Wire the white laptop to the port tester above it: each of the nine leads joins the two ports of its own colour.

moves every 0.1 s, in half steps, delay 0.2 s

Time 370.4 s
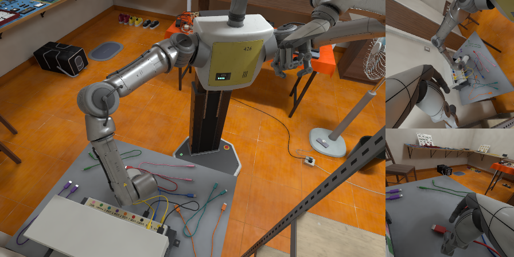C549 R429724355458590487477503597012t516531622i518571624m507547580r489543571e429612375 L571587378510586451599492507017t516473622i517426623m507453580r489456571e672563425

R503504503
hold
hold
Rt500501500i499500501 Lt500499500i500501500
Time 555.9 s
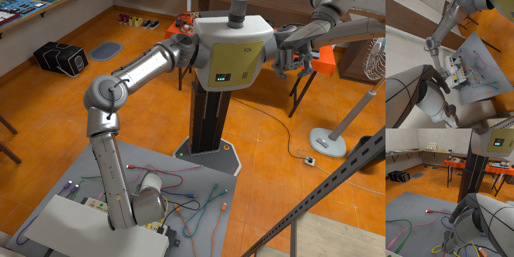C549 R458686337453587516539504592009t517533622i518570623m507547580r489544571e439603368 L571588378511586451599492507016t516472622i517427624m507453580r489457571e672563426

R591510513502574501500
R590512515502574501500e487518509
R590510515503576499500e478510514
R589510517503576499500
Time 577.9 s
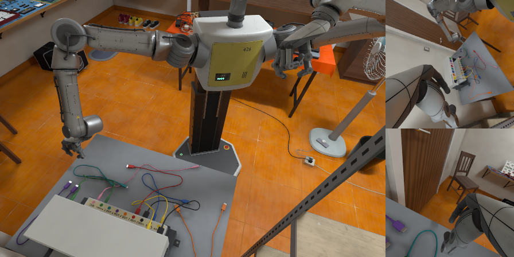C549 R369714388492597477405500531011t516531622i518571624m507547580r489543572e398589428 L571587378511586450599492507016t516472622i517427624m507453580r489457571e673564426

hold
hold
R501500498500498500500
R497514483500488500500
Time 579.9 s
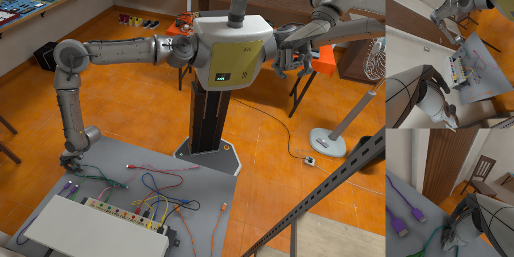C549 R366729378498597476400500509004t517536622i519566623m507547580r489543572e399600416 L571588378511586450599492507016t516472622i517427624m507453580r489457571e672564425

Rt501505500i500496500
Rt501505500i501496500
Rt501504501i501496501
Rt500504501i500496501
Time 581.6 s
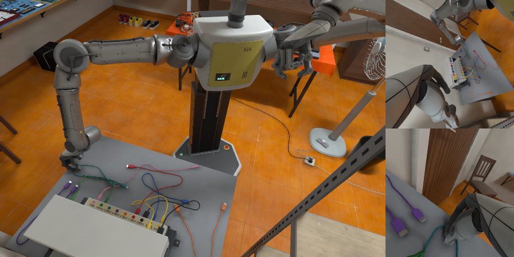C549 R366728379498597476400500509000t519546623i519558624m507547573r489543565e399599416 L571588378511586450599492507016t516472622i517427624m507453580r489457571e672564425

R497486507t505531481m500501497r500501498
R485480518t505531481r500501499
R479480528t504527484i506474482m500501498r500501499
R474482532t503522488i505479486m500501498r500501498
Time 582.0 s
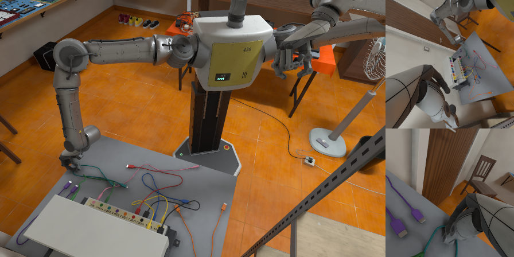C549 R366728379498597476400500510000t519546623i519558624m507547569r489545561e399599417 L571588378511586451599492507016t516472622i517427624m507453580r489457571e672564425

R474482532t502516492i503484491r500501498
R472484533t502516492i503485491r500501499
R472484533t502516492
R472484533t502516492i503484491m500500501
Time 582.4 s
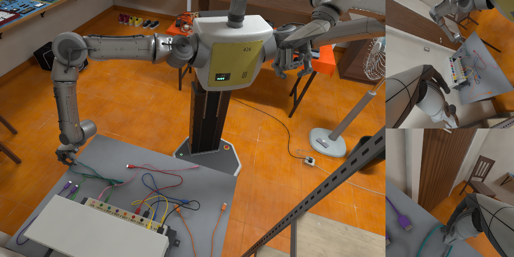C549 R360724384498597476400501510000t519546623i519558624m507549567r489546559e398595422 L571587378511586450599492507016t516472622i517427624m507453580r489457571e673564426

R472484531t502516492r500500501
R476486529t502516492
R479488526t502517491
R488492517t502517491
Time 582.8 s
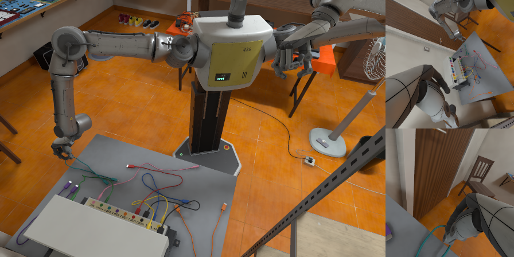C549 R354722390498597476400501509000t519546623i519558625m507549567r489547559e397593426 L571588378511586451599492507016t516472622i517427624m507453580r489457571e673564426

Rt502517491
Rt502517491
Rt502517491
R504494502t502517491
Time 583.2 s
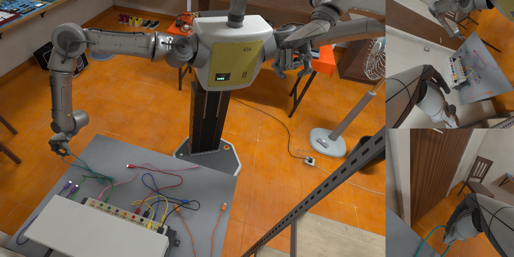C549 R351720394498597476400500510000t519546623i519558625m507549567r489547560e397592428 L571587378511586450599492507016t516472622i517427624m507453580r489457571e673564426

R504476506500506500500t502517491
R508454512500512500500t502517491
R511434518500518500500t502517492
R515422520500522500500t502520489i504481488
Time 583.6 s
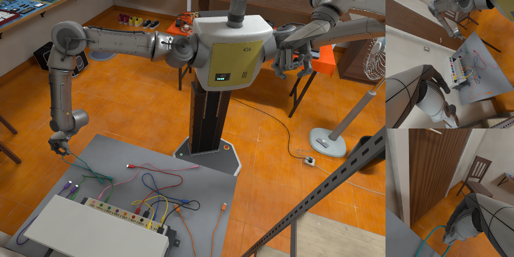C549 R352717394497597476401500512000t519546623i519558625m507549567r489547560e397591430 L571588378511586451599492507016t516472622i517427624m507453580r489457571e673564426

R515416520500524500500t503523488i505479486
R513416519500524500500t503526485i505476483
R513416519500524500500t504529483i506474481
R513416519500524500500t505531480i507471478
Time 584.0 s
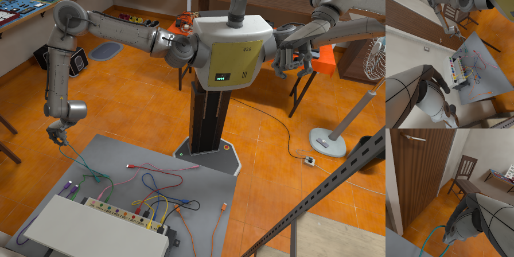C549 R354702398493597477404500528000t519546623i519558625m507549567r489547560e397581443 L571587378511586451599492507016t516472622i517427624m507453580r489457571e673564426

R518416519501528498500t505532479i507470476
R522418519501534498500t505532479
R526426516498540499500t505532479
R530438512500544500500t505532479
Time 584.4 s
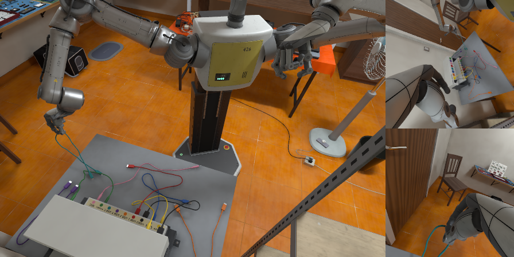C549 R357685402489597479411500546000t519546623i519558625m507549567r489547560e400574456 L571588378511586451599492507016t516472622i517427624m507453580r489457571e672564425

R532448508500548500500t505532479
R534454507500548500500t505532479
R532456506500548500500t505532479e497506492
R534456507500548500500t505532479e495510491
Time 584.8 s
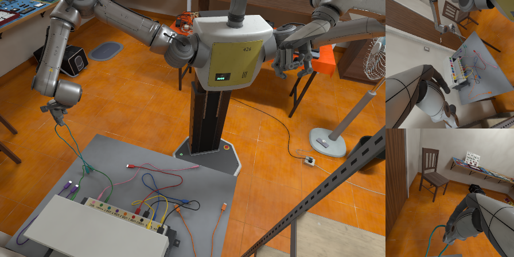C549 R363672404483597483430500571000t519547623i519558625m507549567r489547560e402571460 L571588378511586451599492507016t516472622i517427624m507453580r489457571e672564425

R534454507501548498500t505532479
R532454506501548498500t505532479
R532456506502550501500t505532479
R531458505502548501500t505532479
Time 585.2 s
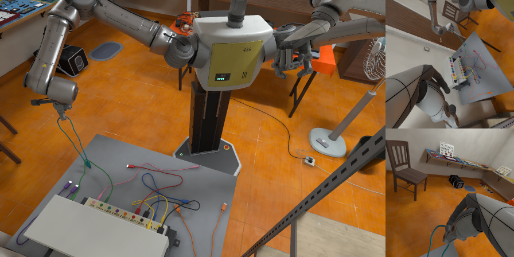C549 R369663405479597489457501590000t519547623i519558625m507549567r489547560e402571460 L571587378511586450599492507016t516472622i517427624m507453580r489457571e672564425

R531462505500548500500t505532479
R527468504500548500500t505532479
R524476505500548500500t505532479
R521484503500548500500t505532479
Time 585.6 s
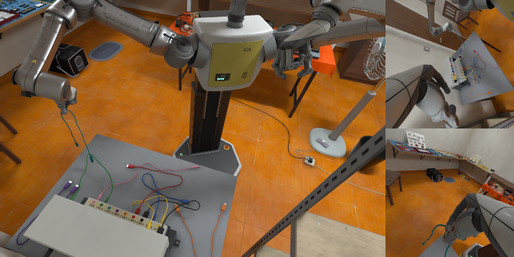C549 R375655406476597497490500600000t519547623i520558625m507549567r489547560e401572457 L571588378511586451599492507016t516472622i517427624m507453580r489457571e672564425

R517492501500548500500t505532479e492516479
R515496500500548500500t505532479
R515496500500548500500t505532479
R515496500501548498500t505532479
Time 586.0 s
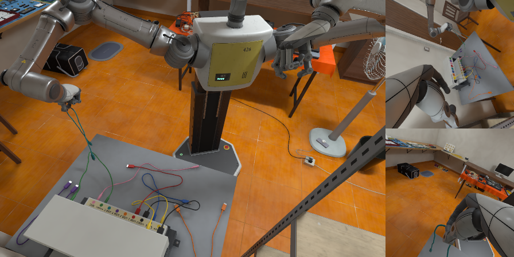C549 R379653407476597506524500597000t519547623i520558625m507549567r489547560e401573454 L571588378511586450599492507016t516472622i517427624m507453580r489457571e672564426

R515498500501548498500t505532479
R515498500500548500500t505532479
R514496502500546500500t505532479
R514496502500546500500t505532479
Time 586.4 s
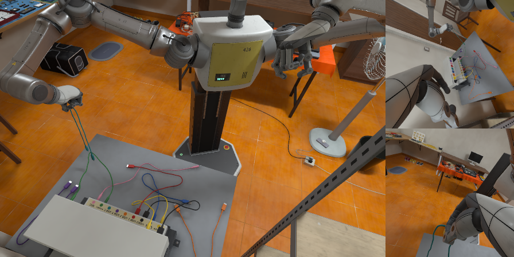C549 R382653406480597514556500583000t519547623i520558625m507549567r489547560e400575451 L571588378511586450599492507016t516472622i517427624m507453580r489457571e673564426

R514496502500548500500t505532479
R515496500498548499500t505532479
R515496500498546499500t505532479e499502513
R514496502500546500500t505532479e500502515
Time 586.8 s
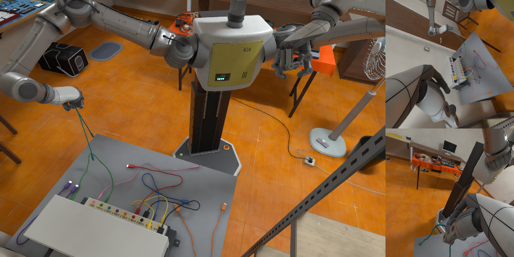C549 R385652406486597520581500559000t519547623i520558625m507549567r489547560e400575451 L571588378511586450599492507016t516472622i517427624m507453580r489457571e673564426

R514496502500548500500t505532479e501500518
R514498504500546500500t504529482i506472479
R512496503497538501500t505532479i507470476
R510496502497528501500t505532479
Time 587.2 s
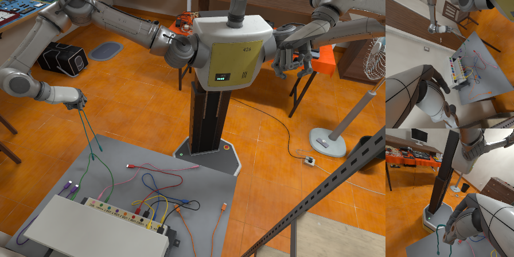C549 R388652406493597524596500529000t519547623i520558625m507549567r489547560e400575454 L571588378511586451599492507016t516472622i517427624m507453580r489457571e673564426

R507496503498516499500t504528483i506474481
Rt503523487i505478485m500500498r500501499
Rt502517491i503483490
R502498501500500500500t502517491i503484490m500500499
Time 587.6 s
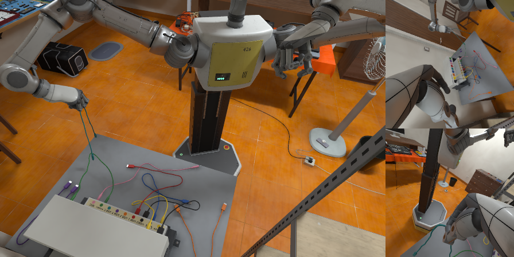C549 R390652406497597524599500512000t519546623i520558625m507549567r489547560e401573457 L571588378511586450599492507016t516472622i517427624m507453580r489457571e673564426

Rt502517491m500500501
R503498503t502517491r500499501
Rt502517491
Rt502517491
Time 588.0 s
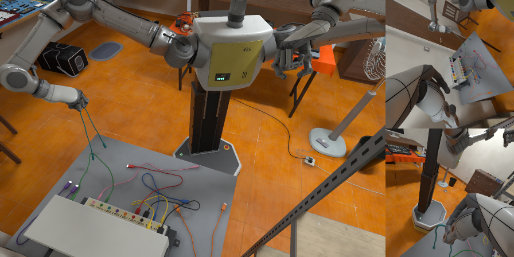C549 R390652406497597524599500512000t519547623i520558625m507549566r489547559e400573457 L571588378511586451599492507016t516472622i517427624m507453580r489457571e673564425

Rt502517491
Rt502517491
Rt502517491m500500501
Rt502517491
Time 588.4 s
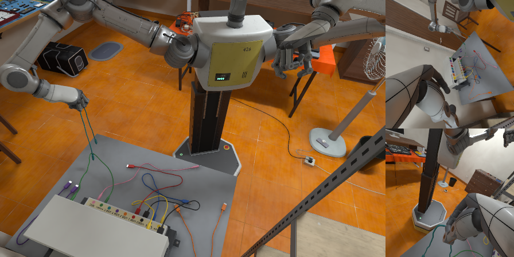C549 R390652406497597524599500512000t519547624i520558625m507549567r489547560e401573457 L571588378511586450599492507016t516472622i517427624m507453580r489457571e673564426

Rt502517491
Rt502517491
Rt502517491
Rt502517491
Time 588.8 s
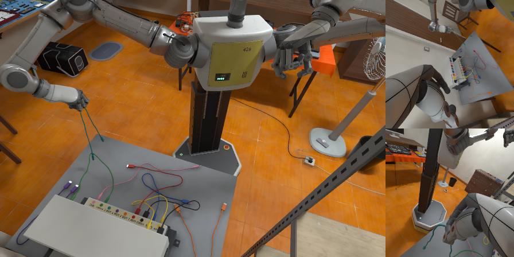C549 R390652406497597524599500512000t519547624i520558625m507549568r489547560e401573457 L571588378511586451599492507016t516472622i517427624m507453580r489457571e673564426

Rt502517491
Rt502517491
Rt502517491
Rt502517491
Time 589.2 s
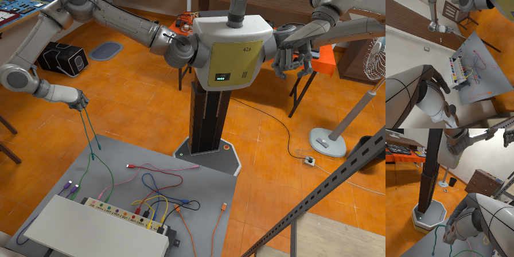C549 R390652406497597524599500512000t519547624i520558625m507549568r489547560e401573457 L571588378511586451599492507016t516472622i517427624m507453580r489457571e673564426

Rt502517491
Rt502517491
Rt502517491
Rt502517491
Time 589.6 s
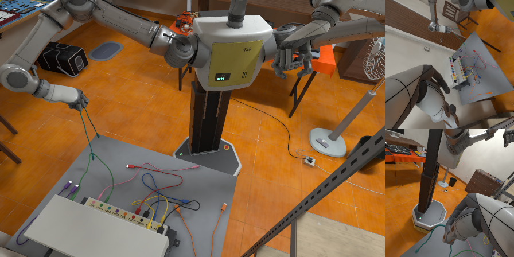C549 R390652406497597524599500512000t519547624i520558625m507549568r489547560e401573457 L571588378511586451599492507016t516472622i517427624m507453580r489457571e673564426

Rt502517491
Rt502517491
Rt502517491
Rt502517491
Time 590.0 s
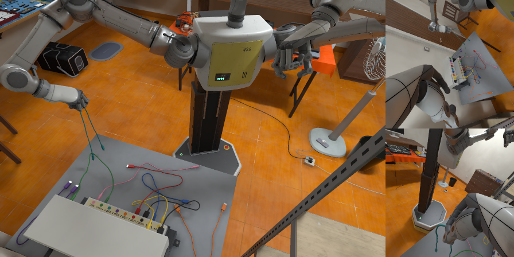C549 R390652406497597524599500512000t519547624i520558625m507549568r489547560e401573457 L571588378511586451599492507016t516472622i517427624m507453580r489457571e673564426

Rt502517491
Rt502517491
Rt502517491
Rt502517491
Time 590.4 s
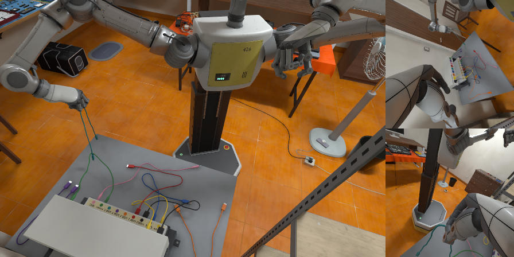C549 R390652406497597524599500512000t519547624i520558625m507549568r489547560e401573457 L571588378511586451599492507016t516472622i517427624m507453580r489457571e673564426

Rt502517491
Rt502517491
Rt502517491
Rt502517491
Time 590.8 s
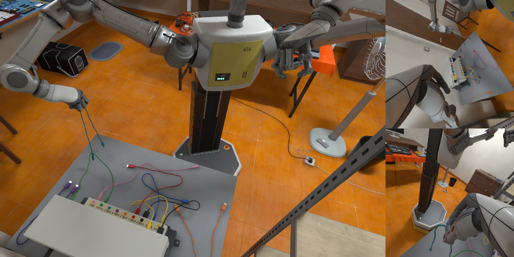C549 R390652406497597524599500512000t519547624i520558625m507549568r489547560e401573457 L571588378511586451599492507016t516472622i517427624m507453580r489457571e673564426

Rt502517491
Rt502517491
Rt502517491
Rt502517491
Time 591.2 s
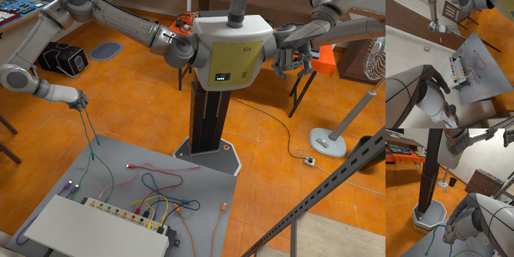C549 R390652406497597524599500512000t519547624i520558625m507549568r489547560e401573457 L571588378511586451599492507016t516472622i517427624m507453580r489457571e673564426

Rt502517491
Rt502517491
Rt502517491
Rt502517491
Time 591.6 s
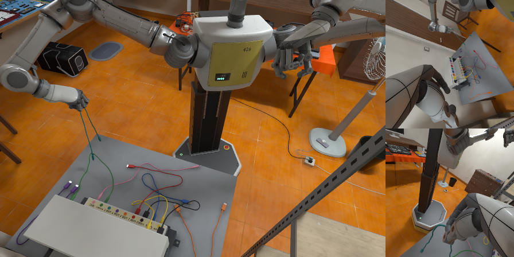C549 R390652406497597524599500512000t519547624i520558625m507549568r489547560e401573457 L571588378511586451599492507016t516472622i517427624m507453580r489457571e673564426

Rt502517491
Rt502517491
Rt502517491
Rt502517491
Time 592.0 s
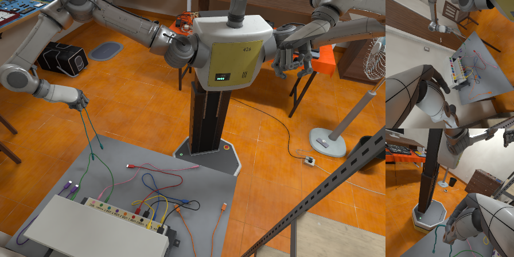C549 R390652406497597524599500512000t519547624i520558625m507549568r489547560e401573457 L571588378511586451599492507016t516472622i517427624m507453580r489457571e673564426

Rt502517491
Rt502517491
Rt502517491
Rt502517491
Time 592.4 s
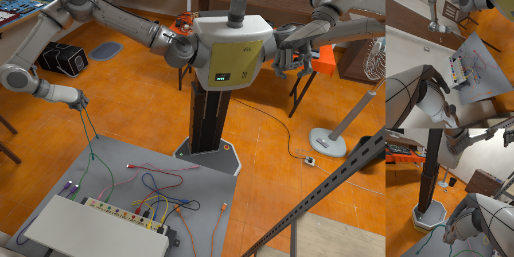C549 R390652406497597524599500512000t519547624i520558625m507549568r489547560e401573457 L571588378511586451599492507016t516472622i517427624m507453580r489457571e673564426

Rt502517491
Rt502517491
Rt502517491
Rt502517491
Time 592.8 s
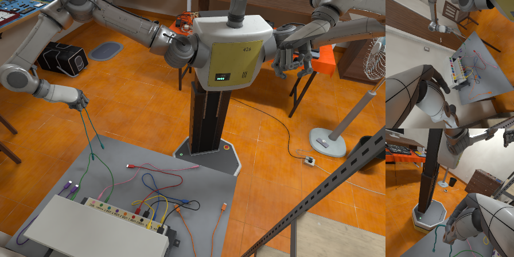C549 R390652406497597524599500512000t519547624i520558625m507549568r489547560e401573457 L571588378511586451599492507016t516472622i517427624m507453580r489457571e673564426

Rt502517491
Rt502517491
Rt502517491
Rt502517491
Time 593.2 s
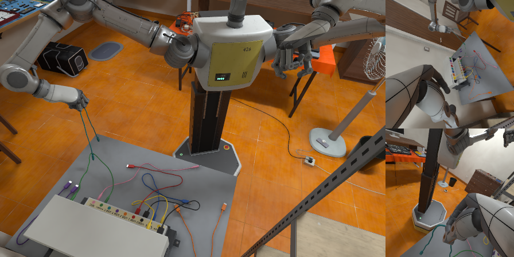C549 R390652406497597524599500512000t519547624i520558625m507549568r489547560e401573457 L571588378511586451599492507016t516472622i517427624m507453580r489457571e673564426

Rt502517491
Rt502517491
Rt502517491
Rt502517491
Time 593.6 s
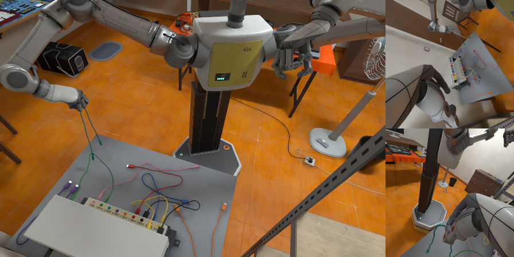C549 R390652406497597524599500512000t519547624i520558625m507549568r489547560e401573457 L571588378511586451599492507016t516472622i517427624m507453580r489457571e673564426

Rt502517491
Rt502517491
Rt502517491
Rt502517491
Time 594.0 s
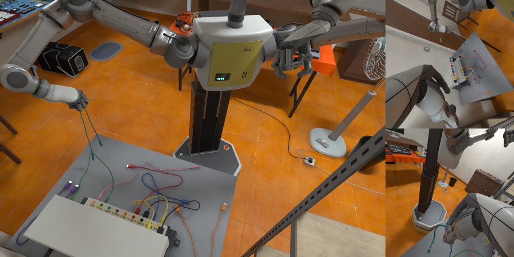C549 R390652406497597524599500512000t519547624i520558625m507549568r489547560e401573457 L571588378511586451599492507016t516472622i517427624m507453580r489457571e673564426

Rt502517491
Rt502517491
Rt502517491
Rt502517491
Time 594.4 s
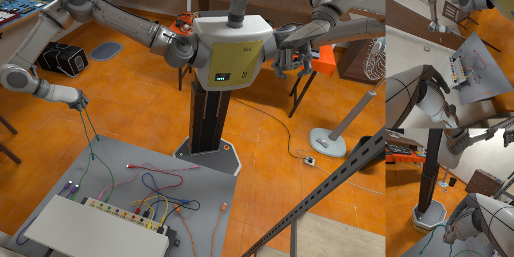C549 R390652406497597524599500512000t519547624i520558625m507549568r489547560e401573457 L571588378511586451599492507016t516472622i517427624m507453580r489457571e673564426

Rt502517491
Rt502517491
Rt502517491
Rt502517491
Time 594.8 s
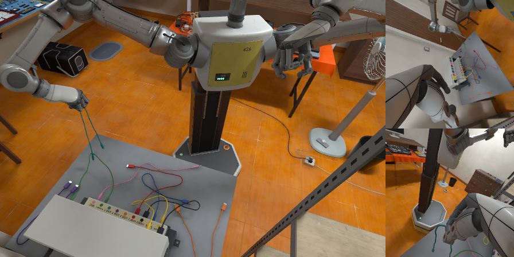C549 R390652406497597524599500512000t519547624i520558625m507549568r489547560e401573457 L571588378511586451599492507016t516472622i517427624m507453580r489457571e673564426

Rt502517491
Rt502517491
Rt502517491
Rt502517491
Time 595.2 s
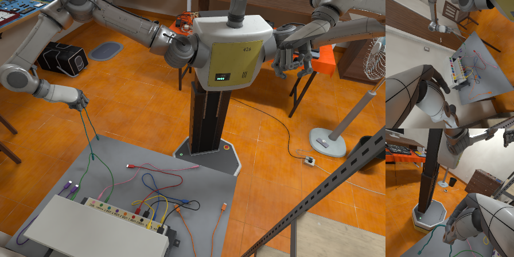C549 R390652406497597524599500512000t519547624i520558625m507549568r489547560e401573457 L571588378511586451599492507016t516472622i517427624m507453580r489457571e673564426

Rt502517491
Rt502517491
Rt502517491
Rt502517491
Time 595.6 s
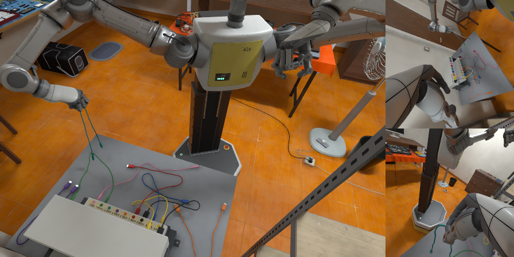C549 R390652406497597524599500512000t519547624i520558625m507549568r489547560e401573457 L571588378511586451599492507016t516472622i517427624m507453580r489457571e673564426

Rt502517491
Rt502517491
Rt502517491
Rt502517491
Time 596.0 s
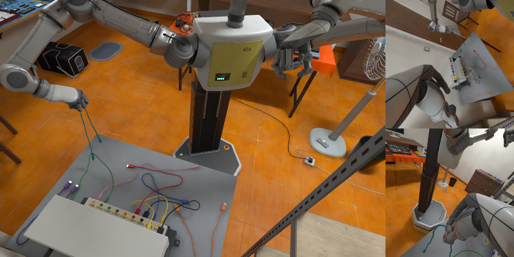C549 R390652406497597524599500512000t519547624i520558625m507549568r489547560e401573457 L571588378511586451599492507016t516472622i517427624m507453580r489457571e673564426

Rt502517491
Rt502517491
Rt502517491
Rt502517491
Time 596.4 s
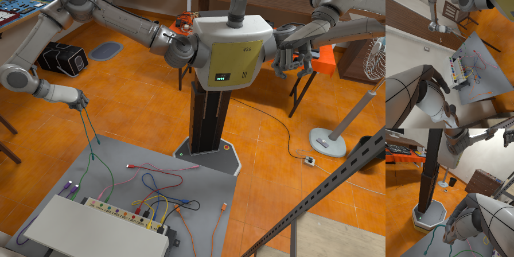C549 R390652406497597524599500512000t519547624i520558625m507549568r489547560e401573457 L571588378511586451599492507016t516472622i517427624m507453580r489457571e673564426

Rt502517491
Rt502517491
Rt502517491
Rt502517491
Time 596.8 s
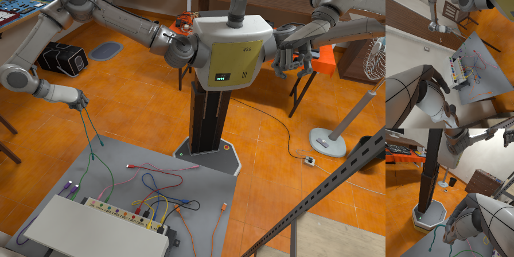C549 R390652406497597524599500512000t519547624i520558625m507549568r489547560e401573457 L571588378511586451599492507016t516472622i517427624m507453580r489457571e673564426

Rt502517491
Rt502517491
Rt502517491
Rt502517491
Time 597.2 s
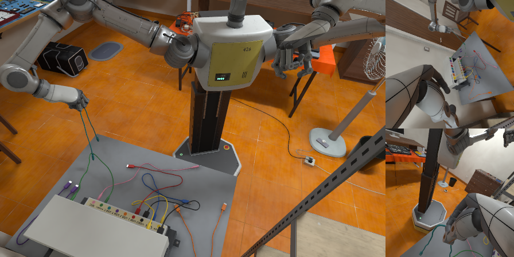C549 R390652406497597524599500512000t519547624i520558625m507549568r489547560e401573457 L571588378511586451599492507016t516472622i517427624m507453580r489457571e673564426

Rt502517491
Rt502517491
Rt502517491
Rt502517491
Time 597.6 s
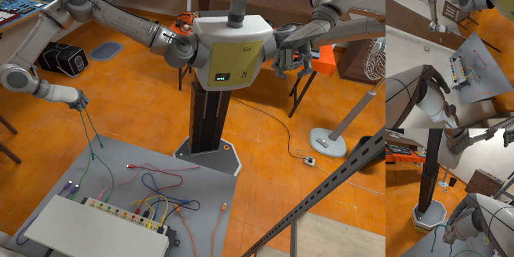C549 R390652406497597524599500512000t519547624i520558625m507549568r489547560e401573457 L571588378511586451599492507016t516472622i517427624m507453580r489457571e673564426

Rt502517491
Rt502517491
Rt502517491
Rt502517491
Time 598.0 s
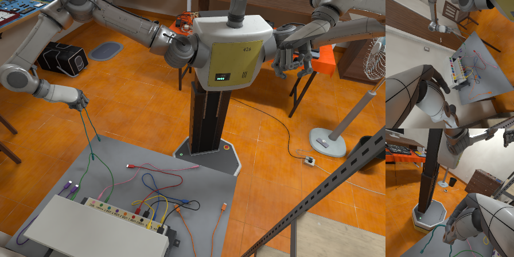C549 R390652406497597524599500512000t519547624i520558625m507549568r489547560e401573457 L571588378511586451599492507016t516472622i517427624m507453580r489457571e673564426

Rt502517491
Rt502517491
R503498497t502517491
R511498481500502500500t502517491
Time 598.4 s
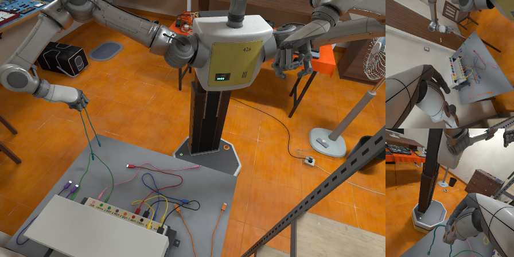C549 R390652406497597524599500512000t519547624i520558625m507549568r489547560e401573457 L571588378511586451599492507016t516472622i517427624m507453580r489457571e673564426

R519498463500504500500t502517491
R527500446500504500500t502517491
R529500436500506500500t502517491
R533500434500506500500t502517491
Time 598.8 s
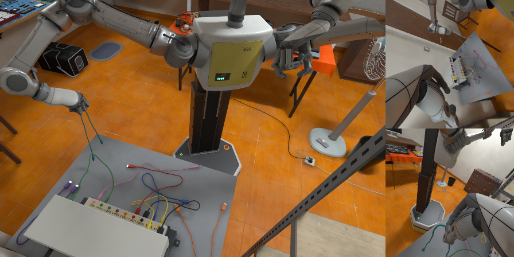C549 R392652401498597524599500510000t519547624i520558625m507549568r489547560e400574455 L571587378511586450599492507016t516472622i517427624m507453580r489457571e673564426

R533498434499506502500t502517491
R532498435497506501500t502517491
R529498441498506499500t502517491
R523500454498504499500t502517491i503483490
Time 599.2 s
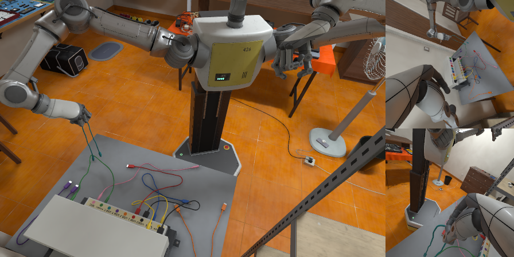C549 R398652386498597525600500506000t519547624i520558625m507549568r489547560e399578446 L571588378511586451599492507016t516472622i517427624m507453580r489457571e673564425

R517500468t502517491
Rt502517491
R504496500500502500500t502517491
Rt502517491
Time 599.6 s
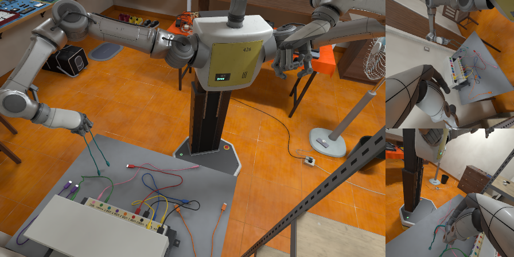C549 R403653377499597524600500504000t519546624i519558625m507549568r489547560e398581439 L571588378511586451599492507016t516472622i517427624m507453580r489457571e673564426

Rt502517491
R501498503t502517491
Rt502517491
Rt502517491
